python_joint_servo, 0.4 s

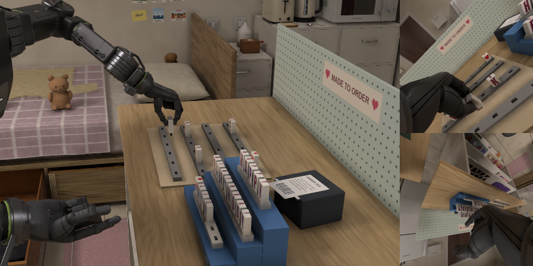R joints 33 101 -65 131 -113 -17 51, 453 -296 225, 94 22 25, 2 70 -71, 29, tips 12 11 104, 12 68 105, 5 37 62, -9 34 56, -18 33 50. L joints 93 93 -116 130 26 -54 79, 438 385 113, 16 5 -99, -95 -27 -17, 10, tips 13 -26 105, 20 -48 106, 5 -49 105, -8 -35 48, -18 -35 43. Torso joints 766. Base. Camera 650 -930 627, -9 92 -38, 99 10 1
right.servo_j([0.571, 1.769, -1.133, 2.278, -1.977, -0.302, 0.883])
right.gripper.move(0.029)
right.move_thumb(0.012, 0.011, 0.104)
right.move_index(0.012, 0.068, 0.105)
right.move_middle(0.005, 0.037, 0.062)
right.move_ring(-0.009, 0.034, 0.056)
right.move_little(-0.018, 0.033, 0.050)
left.servo_j([1.630, 1.616, -2.029, 2.272, 0.455, -0.940, 1.383])
left.gripper.move(0.010)
left.move_thumb(0.013, -0.026, 0.105)
left.move_index(0.020, -0.048, 0.106)
left.move_middle(0.005, -0.049, 0.105)
left.move_ring(-0.008, -0.035, 0.048)
left.move_little(-0.018, -0.035, 0.043)
torso.move(0.766)
base.move(0.000, 0.000, 0.000)

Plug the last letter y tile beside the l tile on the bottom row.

right.servo_j([0.570, 1.770, -1.134, 2.279, -1.980, -0.305, 0.884])
right.move_index(0.013, 0.068, 0.105)
right.move_ring(-0.009, 0.034, 0.055)
left.servo_j([1.642, 1.177, -2.063, 2.281, 0.451, -1.236, 1.723])
left.gripper.move(0.000)
left.move_thumb(0.015, -0.038, 0.101)
left.move_index(0.019, -0.042, 0.104)
left.move_middle(0.005, -0.044, 0.103)
